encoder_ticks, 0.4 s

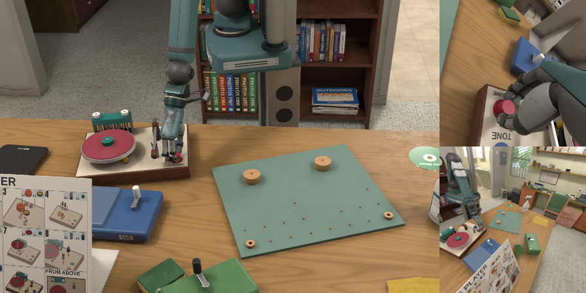R joints -63 39 118 -13 0, 288 474 68, -1 -1 -100, 46 89 -1, 23, tips 15 27 124, 24 65 125, 6 66 126. Torso joints 624. Base. Camera 214 1697 924, -4 -82 -57, -99 9 -6
1335,2488,3393,1898,2049,23,15,27,124,24,65,125,6,66,126,624,0,0,2048

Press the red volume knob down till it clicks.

1335,2472,3400,1907,2049,29,15,25,124,24,69,125,6,68,126,624,0,0,2048
